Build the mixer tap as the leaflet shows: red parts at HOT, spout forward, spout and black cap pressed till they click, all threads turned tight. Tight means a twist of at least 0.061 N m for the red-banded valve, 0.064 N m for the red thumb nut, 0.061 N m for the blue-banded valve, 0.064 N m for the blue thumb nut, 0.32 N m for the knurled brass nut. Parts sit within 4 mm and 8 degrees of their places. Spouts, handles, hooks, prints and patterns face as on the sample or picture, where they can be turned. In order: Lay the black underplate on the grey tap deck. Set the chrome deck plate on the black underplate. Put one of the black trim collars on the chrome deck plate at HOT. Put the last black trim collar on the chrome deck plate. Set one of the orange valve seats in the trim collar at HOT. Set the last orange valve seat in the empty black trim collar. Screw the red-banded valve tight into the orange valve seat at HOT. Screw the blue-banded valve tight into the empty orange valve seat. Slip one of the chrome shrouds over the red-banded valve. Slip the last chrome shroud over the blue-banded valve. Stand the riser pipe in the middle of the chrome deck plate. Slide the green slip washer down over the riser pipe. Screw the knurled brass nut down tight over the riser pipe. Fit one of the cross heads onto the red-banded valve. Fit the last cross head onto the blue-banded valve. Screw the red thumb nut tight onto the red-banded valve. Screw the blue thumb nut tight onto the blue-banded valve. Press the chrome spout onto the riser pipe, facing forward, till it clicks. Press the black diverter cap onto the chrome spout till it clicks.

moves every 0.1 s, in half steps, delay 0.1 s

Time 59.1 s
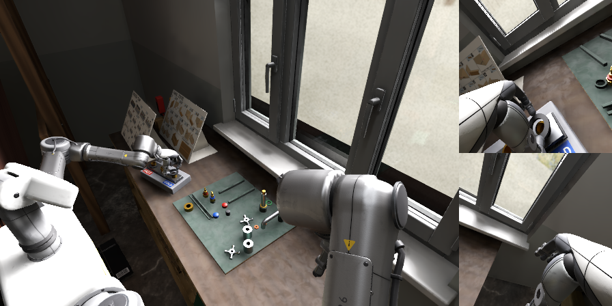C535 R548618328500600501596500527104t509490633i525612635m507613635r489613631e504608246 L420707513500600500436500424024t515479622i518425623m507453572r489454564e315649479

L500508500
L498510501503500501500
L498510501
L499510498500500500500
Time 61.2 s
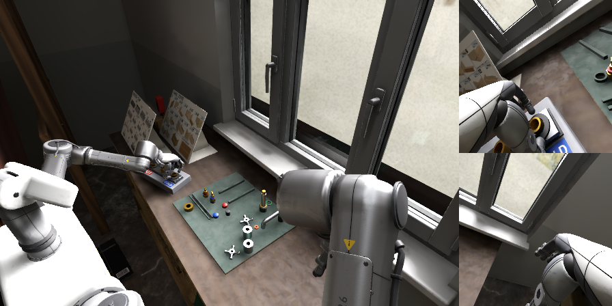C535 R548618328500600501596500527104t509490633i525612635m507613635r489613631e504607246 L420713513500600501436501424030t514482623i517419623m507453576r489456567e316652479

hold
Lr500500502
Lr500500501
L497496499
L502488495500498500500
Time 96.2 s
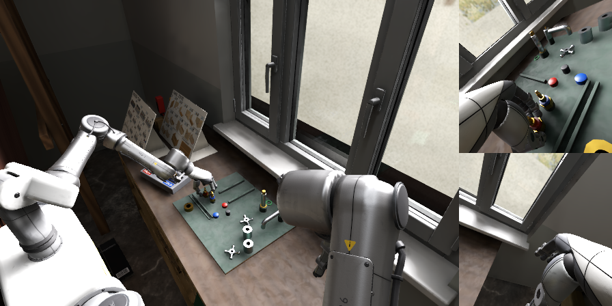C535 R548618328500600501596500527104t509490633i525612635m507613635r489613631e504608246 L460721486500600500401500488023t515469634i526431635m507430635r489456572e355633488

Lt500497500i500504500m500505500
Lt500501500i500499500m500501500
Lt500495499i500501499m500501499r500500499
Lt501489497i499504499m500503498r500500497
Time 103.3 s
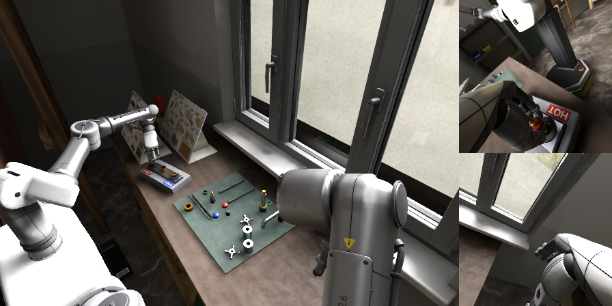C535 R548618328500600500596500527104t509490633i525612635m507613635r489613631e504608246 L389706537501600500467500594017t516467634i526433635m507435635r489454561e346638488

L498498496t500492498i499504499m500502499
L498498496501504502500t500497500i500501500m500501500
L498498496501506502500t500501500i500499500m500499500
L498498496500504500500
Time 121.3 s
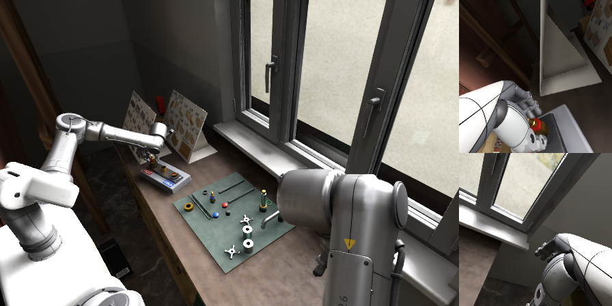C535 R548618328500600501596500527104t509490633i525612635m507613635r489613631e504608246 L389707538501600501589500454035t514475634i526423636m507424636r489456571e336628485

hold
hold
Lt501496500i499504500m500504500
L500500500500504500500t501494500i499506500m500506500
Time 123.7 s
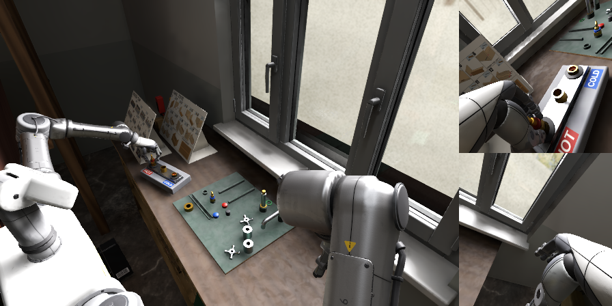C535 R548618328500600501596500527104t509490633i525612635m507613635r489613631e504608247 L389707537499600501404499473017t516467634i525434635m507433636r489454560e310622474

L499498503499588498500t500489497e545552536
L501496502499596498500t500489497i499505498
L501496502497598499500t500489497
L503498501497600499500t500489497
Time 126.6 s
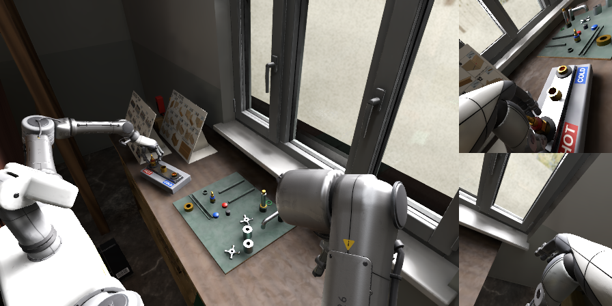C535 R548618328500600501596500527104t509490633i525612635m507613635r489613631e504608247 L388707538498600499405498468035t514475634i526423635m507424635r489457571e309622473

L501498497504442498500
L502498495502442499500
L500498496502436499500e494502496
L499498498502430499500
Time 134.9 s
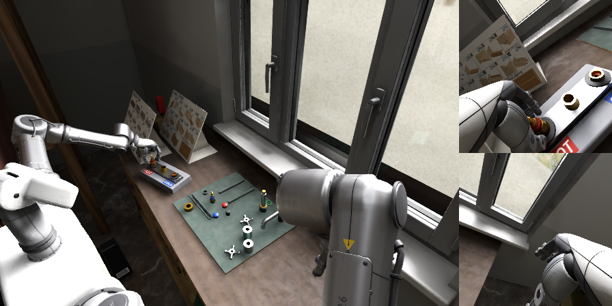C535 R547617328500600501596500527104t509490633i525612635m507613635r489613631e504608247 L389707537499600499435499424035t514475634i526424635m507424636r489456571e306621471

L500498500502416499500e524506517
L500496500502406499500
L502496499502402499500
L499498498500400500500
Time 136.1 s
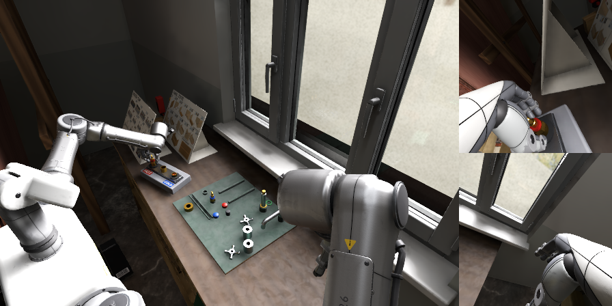C535 R548618328500600501596500527104t509490633i525612635m507613635r489613631e504608246 L389707537501600501589500454035t514475634i526424635m507424636r489456571e336629485

L499498498498500501500
hold
L500500500t500497500i500502500m500503500
L500500500t501495500i500504500m500506500
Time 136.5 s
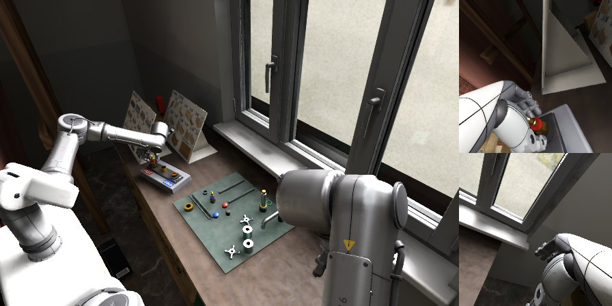C535 R548618328500600501596500527104t509490633i525612635m507613635r489613631e504608247 L389707537500600500589500454035t514475634i526424635m507424636r489456571e337629486

L500498500500502500500i500504500
L500498500500504500500t501496500i500504500m500506500
L499498498500506500500t501496500i500504500m500506499
L497498499500508500500i500504500m500501499
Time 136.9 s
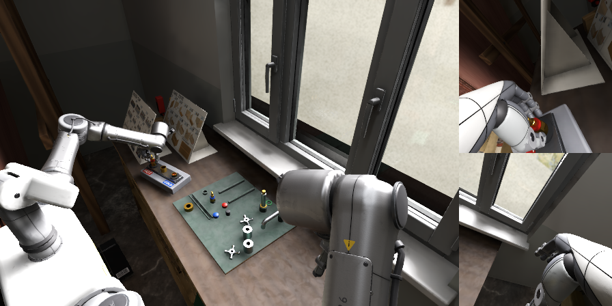C535 R548618328500600501596500527104t509490633i525612635m507613635r489613631e504608247 L389707538500600500587500451023t515469634i526429635m507430636r489456571e336629486

L499498498500512500500t501497500i500505500
L499498498500520500500t500501500i500505500
L499500498500536500500i500505500
L497500499502566499500t500497500i499500500m499502500
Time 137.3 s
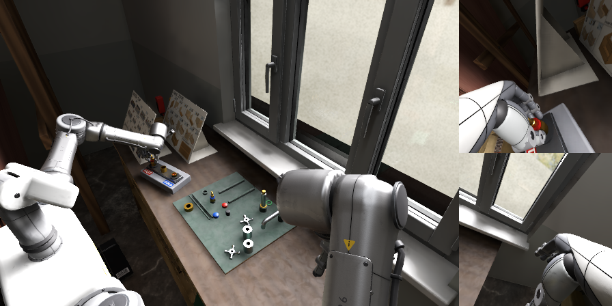C535 R548618328500600501596500527104t509490633i525612635m507613635r489613631e504608247 L389707538500600500581500441020t515468634i526434636m507430635r489456571e333628485

L497498499501590497500t501494499i499501499m499503499r500500498e428480473
L497498499499598498500t501493498i499501499m500503499r500500497
L497498499500600500500t501492498i500502499m500503499r500500497
L497498499501602497500t501492498r500500497
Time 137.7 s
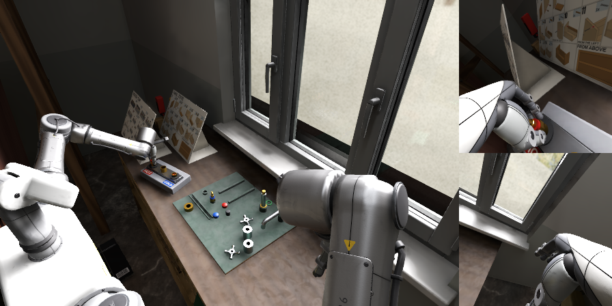C535 R547618328500600501596500527104t509490633i525612635m507613635r489613631e504608246 L389707538499600500527500404018t516468634i525435635m507432635r489456569e317625478

L497498499501602497500t501492499r500500497
L496498500499600498500t501492499r500500497
L496498502499594498500t501492498r500499497
L497498504501578497500t501493498
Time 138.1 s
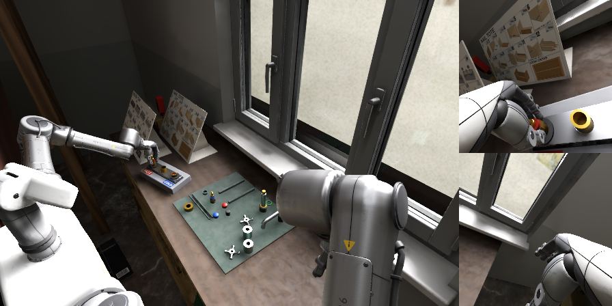C535 R547618328500600501596500527104t509490633i525612635m507613635r489613631e504608247 L389707537499600500454499411017t516468635i525436635m507432635r489456565e307622472

L497498504501564497500
L497498504499558498500t501492498r500499499
L497498504499556498500t501492498e521488510
L497498504499556498500t501492498
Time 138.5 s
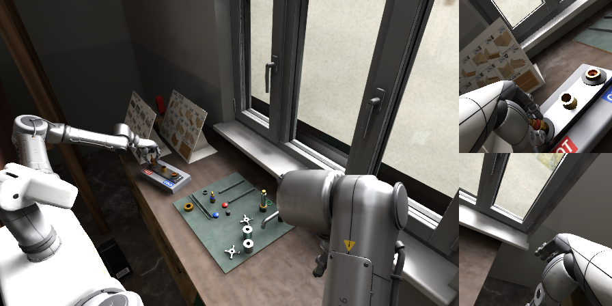C535 R548618328500600501596500527104t509490633i525612635m507613635r489613631e504608247 L389707537499600500417499444018t515468634i525435635m507432635r489455563e308620472

L500496504500558500500t501492498e521514516
L500498504500566500500
L499498503499582498500
L501496502499596498500
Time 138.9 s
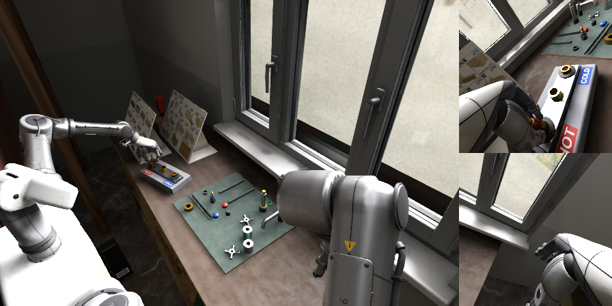C535 R548618328500600501596500527104t509490633i525612635m507613635r489613631e504608247 L388707537499600501401499488018t516467634i526434635m507432635r489455563e313624476

L504496503497600499500
L504496503497582499500
L504496500497542499500
hold
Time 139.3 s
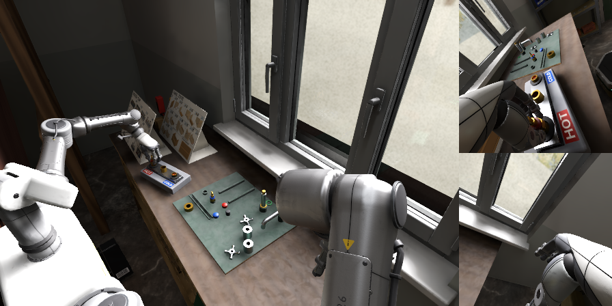C535 R548618329500600501596500527104t509490633i525612635m507613635r489613631e504608247 L388707537500600500413500550018t516467634i526434635m507432635r489455563e325632483

Lt501494499i499504499
L504496500500500500500
L504496500500512500500t501490498i499506499m500504499
L504496500500536500500t501488497r500499499
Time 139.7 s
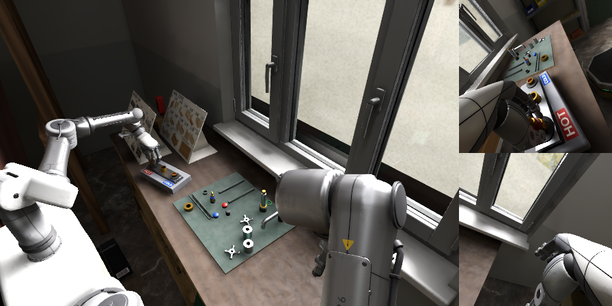C535 R547617328500600501596500527104t509490633i525612635m507613635r489613631e504608247 L388707537500600500415500552018t516467634i526434635m507432635r489455563e327633483

L504498500500554500500r499499498
L504498500500560500500i498506498m500504498
L504498500500562500500
L504498498500562500500m500505498r500500499
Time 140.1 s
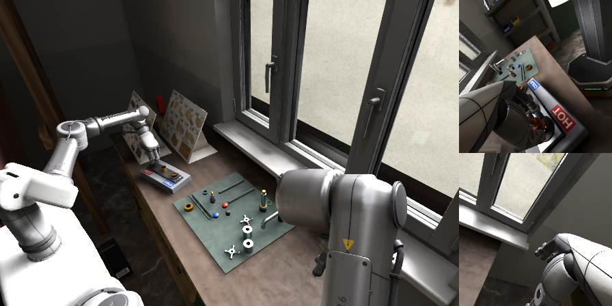C535 R547618328500600501596500527104t509490633i525612635m507613635r489613631e504608247 L388707537500600500446500584017t516467634i526434636m507432635r488454561e339638487

L504496498500550500500
L504496498500526500500
hold
hold
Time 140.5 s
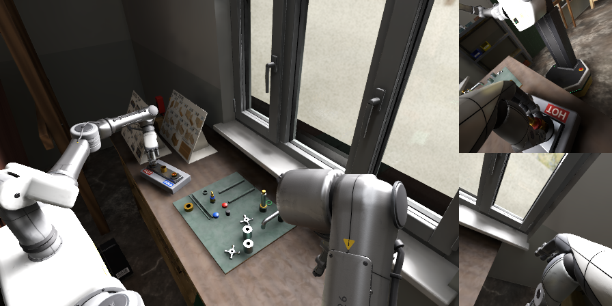C535 R548618328500600501596500527104t509490633i525612635m507613635r489613631e504608247 L388707537500600500467500594017t516467634i526434636m507432635r489454560e345640488

hold
L499498498
hold
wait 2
L499498498
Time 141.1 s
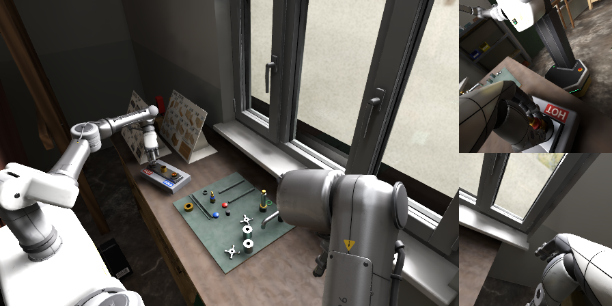C535 R548618328500600501596500527104t509490633i525612635m507613635r489613631e504608246 L388707537500600500467500594017t516467634i526434635m507432635r489454560e345640488

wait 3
Lt501492498i499506498m500504499
Lt500497499i500502499m500501499
Lt500501500i500499500m500499500
hold
Lt500501500i500499500m500499500
Lt500501500i500499500m500499500
Lt500503500i500497500m500497500
Lt499506500i499491500m500494500r500501503
Lt499506500i500492500m500494500r500501506
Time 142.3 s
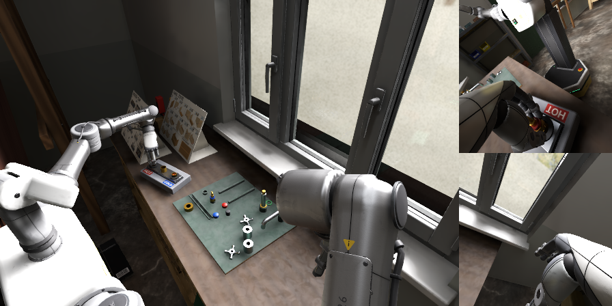C535 R548618328500600501596500527104t509490633i525612635m507613635r489613631e504608246 L388707538500600500467500594027t515471634i526428636m507427635r489454561e345640488

Lr500501506
Lm500499500r500501506
Lr500501505
Lr501501504
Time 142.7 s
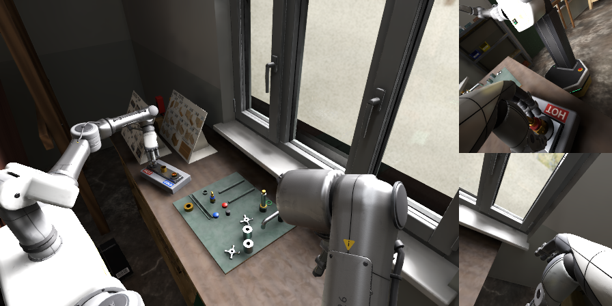C535 R548618328500600501596500527104t509490633i525612635m507613635r489613631e504608246 L388707537500600500467500594035t514475634i526423636m507423635r489456569e345640488

hold
hold
hold
L500498496500460500500
L500496496500420500500
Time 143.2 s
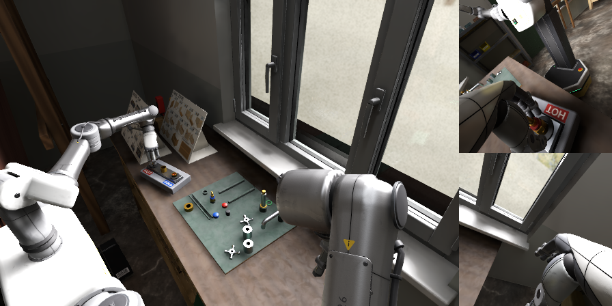C535 R548618328500600501596500527104t509490633i525612635m507613635r489613631e504608246 L389708537500600500456500590035t514475634i526423636m507423635r490456571e342640488

L496494497500406500500e409472478
L496496497499404498500
L499498498501404497500
L501496497501404497500e421454463
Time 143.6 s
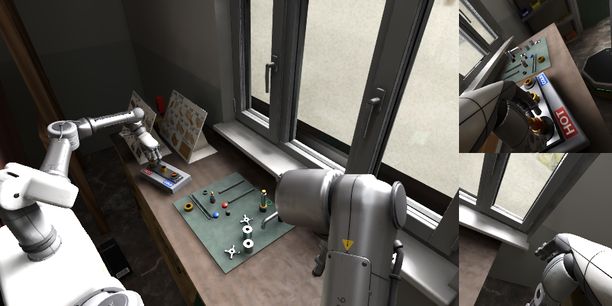C535 R547617328500600501596500527104t509490633i525612635m507613635r489613631e504608246 L388707537499600500408499540035t514475634i526423636m507423635r490456571e322632481

L499498498501404497500
L497498499502406499500
L496498497502418499500
L500496496503432496500
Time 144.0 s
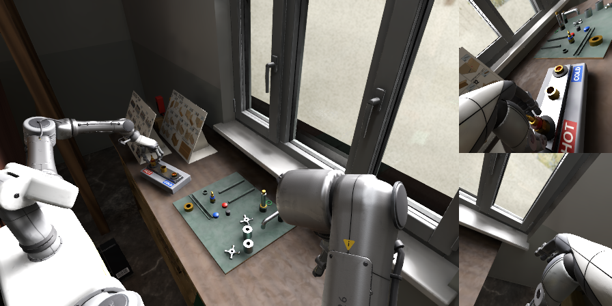C535 R547618328500600501596500527104t509490633i525612635m507613635r489613631e504608247 L388707538498600499404498473035t514475634i526423636m507423635r490456571e309624474

L501496497503438496500
L501498497502440499500
L501498497502440499500
L501498497503440496500
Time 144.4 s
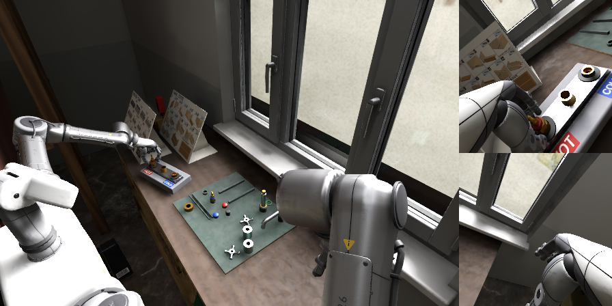C535 R548618328500600501596500527104t509490633i525612635m507613635r489613631e504608247 L388707537499600499426499433035t514475634i526423636m507423635r490456571e305622471

L501498497503460496500
L501498497502484499500
hold
hold
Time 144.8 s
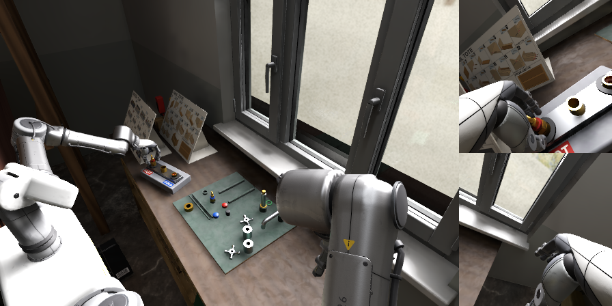C535 R548618328500600501596500527104t509490633i525612635m507613635r489613631e504608247 L389707537500600501439500421035t514475634i526423636m507424635r490456571e305623471

hold
hold
hold
L499500498
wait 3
Lt501497500i500503500m500503500
L498498496500502500500t501495500i500506500m500505500
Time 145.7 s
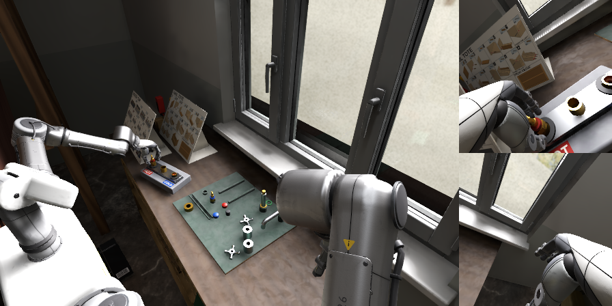C535 R548618328500600501596500527104t509490633i525612635m507613635r489613631e504608247 L389707537500600501439500421035t514475634i526423636m507424635r490456571e305623471

L498498496500504500500t501495500
L498498496500506500500t501495500i500506500m500505500
L499498498500506500500t501496500i500506500m500505500
L499498498500508500500t501496500i500506500m500505500
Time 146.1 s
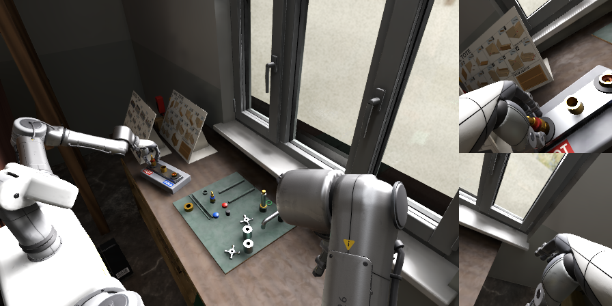C535 R548618328500600501596500527104t509490633i525612635m507613635r489613631e504608247 L388707537500600500436500423021t515468634i526431636m507430635r490456571e304623470

L499498498500516500500t500501500i500501500m500505500
L497498499500528500500t500496499i499502499m500501499
L497500499500542500500t500494499i499503499m500502499r500500497
L497500499500554500500t501492498i499504499m500503498
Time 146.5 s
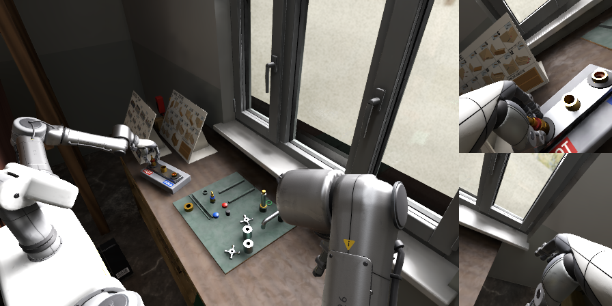C535 R548618328500600501596500527104t509490633i525612635m507613635r489613631e504608247 L388707537500600500425500434020t515468634i526432636m507432635r490456571e305622471

L497498499500560500500t501493498r500500497
L497498499498562501500t500493498i499505499r500500497
L499498498498564501500t500494499r499500497
L499498498500572500500t500494499r499500497
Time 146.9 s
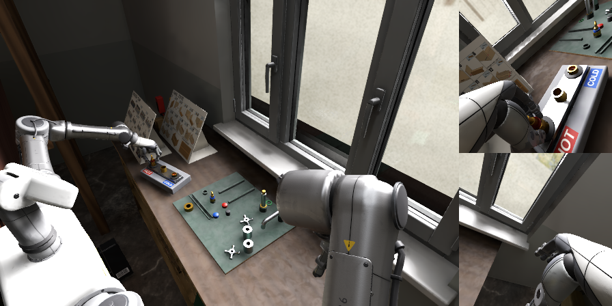C535 R548618328500600501596500527104t509490633i525612635m507613635r489613631e504608247 L388708537500600500402500479018t516467634i525433636m507432635r489456566e309624474

L499496498500580500500
L499498498498584501500t500493498i500504499r500499498
L501498497498584501500
L500498496498564501500
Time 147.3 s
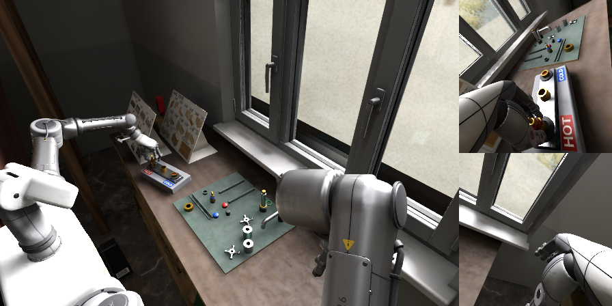C535 R548618329500600500596500527104t509490633i525612635m507613635r489613631e504608247 L389707537501600501408500539018t516468634i526433636m507433635r489455563e321632481

L497498495498530501500
hold
hold
L497498499501504502500t500493499i499503499
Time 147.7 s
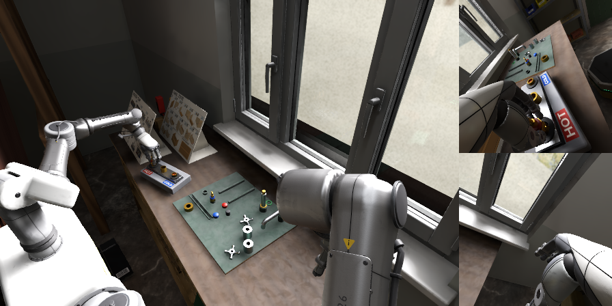C535 R547617328500600501596500527104t509490633i525612635m507613635r489613631e504608246 L388707537501600500414501551019t515468634i526434636m507432635r489455563e324634482

L499498498501526502500t501488497i499504498m500504499r500499499
L499498498501548502500t501489497r500499498
L499500498500560500500t501489497m500505499r500499498e569520521
L502498499500562500500t501488496m499505498
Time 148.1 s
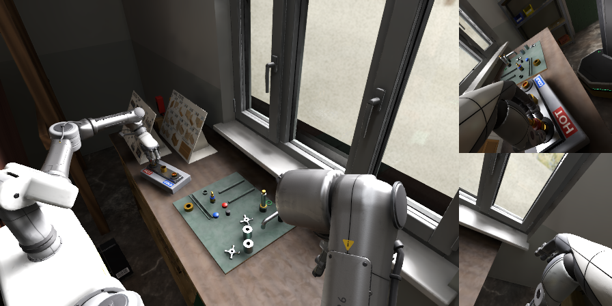C535 R547617328500600501596500527104t509490633i525612635m507613635r489613631e504608247 L388707537501600500429500571017t516467634i526435635m507432635r489454562e332637485

L504498498501562502500t500489497m499506498
L504498498501558502500t500489497
L505498497501538502500t500490498
L505498497t500490497r500499499
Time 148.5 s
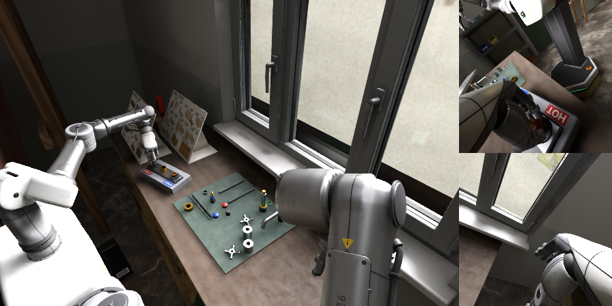C535 R547617328500600500596500527104t509490633i525612635m507613635r489613631e504608247 L387708537501600500464500593017t516466634i526435635m505431636r489454561e343640488

Lt500490497
Lt500490497
L501498497500500500500t499490497
Lt499490497
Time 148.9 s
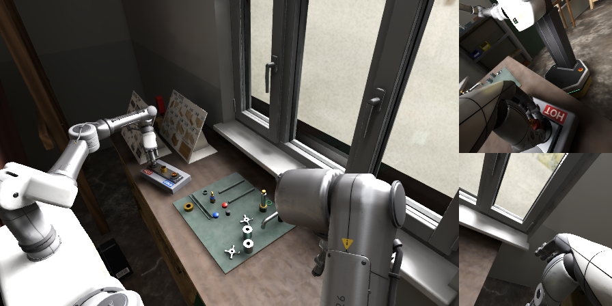C535 R547617328500600501596500527104t509490633i525612635m507613635r489613631e504608246 L387708537500600500466500594017t516466634i526435635m505431636r489453560e343641488

Lt499490497
Lt499490497
Lt499491498m501506498
Lt500496499i500501500m501503499
Lt500501500i500499500m500499500
hold
Lt500501500i500499500
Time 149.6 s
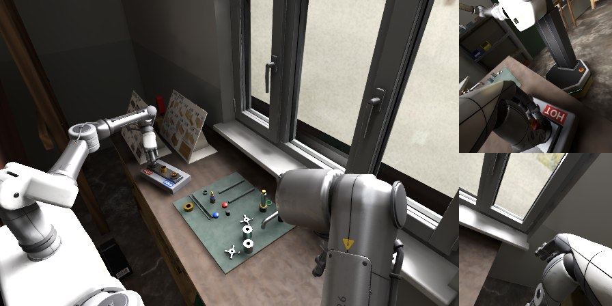C535 R547617328500600501596500527104t509490633i525612635m507613635r489613631e504608246 L387707537500600500466500594019t516468634i526435635m505429636r489453560e343641488

Li500499500m500499500
Lt500501500i500497500m500498500
Lt499504499i500493500m500494499r500501502
Lt499506499i500492500m501495499r500503506
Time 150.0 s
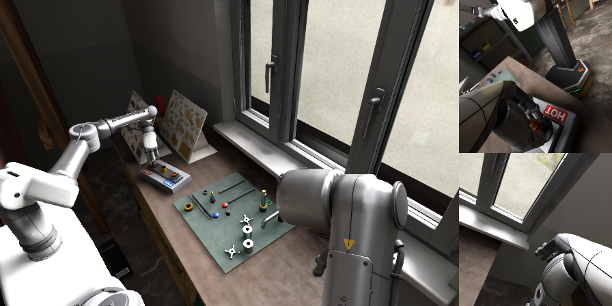C535 R548618328500600501596500527104t509490633i525612635m507613635r489613631e504608246 L388708537500600500466500594024t515470634i526432635m505428636r489453560e343641488

Lt499506500i500493501r500503507
Lt500503500r500502507
Lr500501505
Lt500499500r500500504
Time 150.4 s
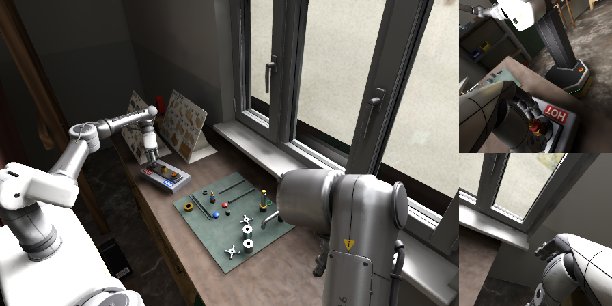C535 R548618328500600501596500527104t509490633i525612635m507613635r489613631e504608246 L388707537500600500466500594036t514476634i526424636m506424635r489456568e343641488

hold
hold
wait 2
L497498499500502500500
hold
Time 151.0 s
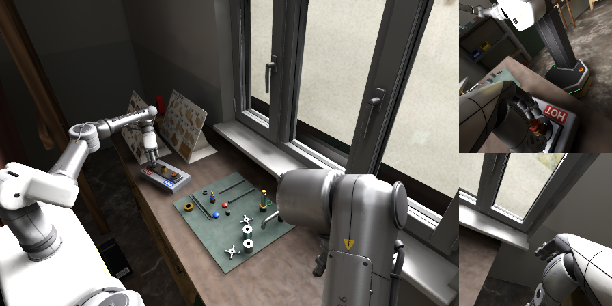C535 R548618328500600501596500527104t509490633i525612635m507613635r489613631e504608246 L387708537500600500467500594035t514475634i526424636m506424635r489456571e344641488

hold
L503474496
L505450497
L503434496
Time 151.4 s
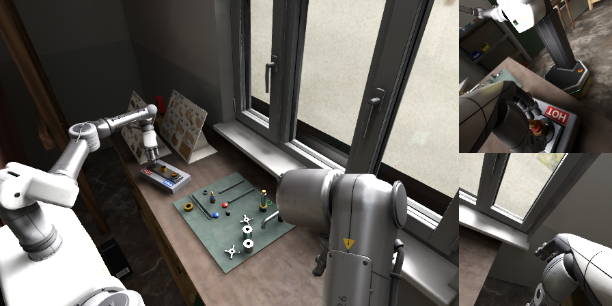C535 R548618328500600500596500527104t509490633i525612635m507613635r489613631e504608246 L388702537500600500467500594035t514475634i526424636m506424635r489456571e343638488

L504430494
L522440482500490500500
L543460470500480500500e483476493
L557484458500472500500e479482495
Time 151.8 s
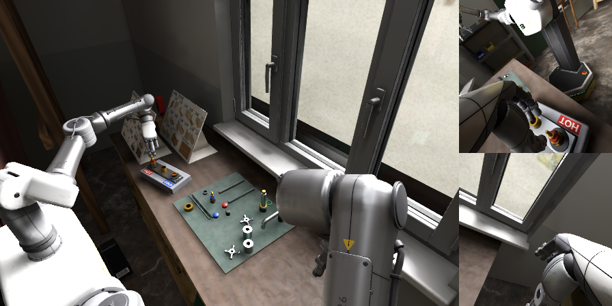C535 R547618328500600501596500527104t509490633i525612635m507613635r489613631e504608246 L393690534500600501460499592035t514475634i526424636m506424635r489456571e340632487

L567502451500466500500e478490496
L572512448499464498500e479494495
L571512449498464496500
L572512446499464498500
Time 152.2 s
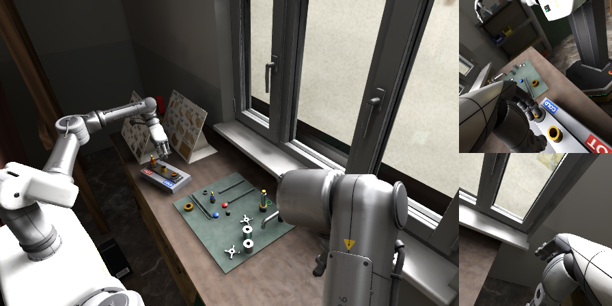C535 R548618328500600501596500527104t509490633i525612635m507613635r489613631e504608246 L408692523499600501438499578035t514475634i526424636m506424635r489456571e335630485

L572512446499464498500
L572512448499464498500
L572512448501466497500e502494499
L572512448501466497500e506488499
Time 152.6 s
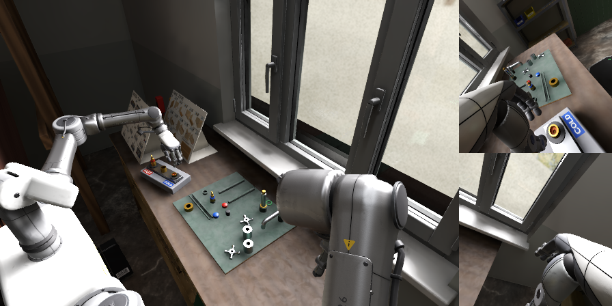C535 R548618328500600500596500527104t509490633i525612635m507613635r489613631e504608246 L424695512499600501420499560035t514475634i526424636m506424635r489456571e334629485

L572514448501464497500
L572512448501464497500
L572512446500464496500
L572514448501464497500
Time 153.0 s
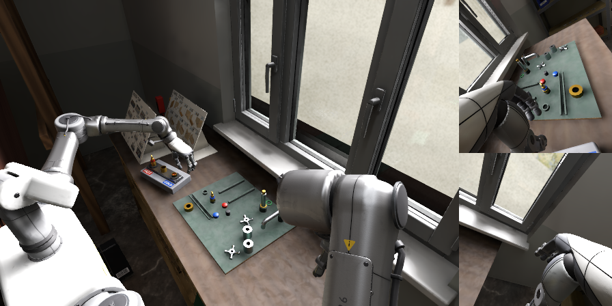C535 R548618328500600501596500527104t509490633i525612635m507613635r489613631e504608246 L440697501499600500407499536035t514475634i526424636m506424635r489456571e337628486

L572514448499464498500
L572512448501466497500e548494507
L572512448501466497500
L572512446501466497500
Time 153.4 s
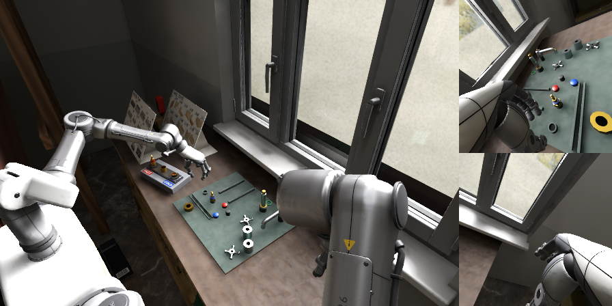C535 R548618328500600501596500527104t509490633i525612635m507613635r489613631e504608246 L458701489499600500400499507035t514475634i526424636m506424635r489456571e347627487

L566514449501466497500
L548522462501476497500
L528526479501486497500
L512518492
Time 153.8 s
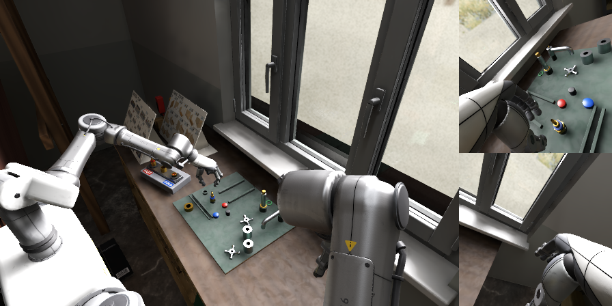C535 R548618328500600501596500527104t509490633i525612635m507613635r489613631e504608246 L468705482500600500400500491035t514475634i526424636m506424635r489456571e356632488

hold
hold
hold
hold
hold
